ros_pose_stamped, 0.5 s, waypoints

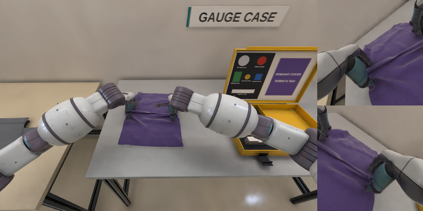R 725 -79 21, 3 -1 -100, 100 -6 3, 50, tips 21 23 153, 30 94 154, 5 94 154. L 743 157 21, 3 0 -100, -100 8 -3, 50, tips 21 -24 153, 30 -93 155, 6 -94 154. Base. Head 0 45. Camera 209 0 593, 71 0 -70, 0 -100 0
right_pose: {position: {x: 0.7250, y: -0.0789, z: 0.0214}, orientation: {x: 0.727, y: 0.686, z: 0.007, w: 0.015}}
right_gripper: {position: 0.0499}
right_thumb: {thumb_x: 0.0208, thumb_y: 0.0232, thumb_z: 0.1530}
right_index: {index_x: 0.0304, index_y: 0.0936, index_z: 0.1545}
right_middle: {middle_x: 0.0055, middle_y: 0.0935, middle_z: 0.1543}
left_pose: {position: {x: 0.7431, y: 0.1569, z: 0.0212}, orientation: {x: -0.677, y: 0.736, z: -0.011, w: 0.012}}
left_gripper: {position: 0.0495}
left_thumb: {thumb_x: 0.0209, thumb_y: -0.0236, thumb_z: 0.1529}
left_index: {index_x: 0.0297, index_y: -0.0935, index_z: 0.1547}
left_middle: {middle_x: 0.0055, middle_y: -0.0935, middle_z: 0.1543}
base: {forward: 0.0000, left: 0.0000, turn_left: 0.000}
head: {pan: 0.000, tilt: 0.779}

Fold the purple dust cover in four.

right_pose: {position: {x: 0.7261, y: -0.0794, z: 0.0150}, orientation: {x: 0.724, y: 0.689, z: 0.009, w: 0.018}}
right_gripper: {position: 0.0377}
right_thumb: {thumb_x: 0.0218, thumb_y: 0.0282, thumb_z: 0.1530}
right_index: {index_x: 0.0295, index_y: 0.0855, index_z: 0.1545}
right_middle: {middle_x: 0.0055, middle_y: 0.0855, middle_z: 0.1543}
left_pose: {position: {x: 0.7441, y: 0.1576, z: 0.0139}, orientation: {x: -0.677, y: 0.735, z: -0.013, w: 0.014}}
left_gripper: {position: 0.0274}
left_thumb: {thumb_x: 0.0209, thumb_y: -0.0276, thumb_z: 0.1529}
left_index: {index_x: 0.0297, index_y: -0.0854, index_z: 0.1547}
left_middle: {middle_x: 0.0055, middle_y: -0.0855, middle_z: 0.1543}
base: {forward: 0.0001, left: -0.0003, turn_left: 0.000}
head: {pan: 0.001, tilt: 0.771}
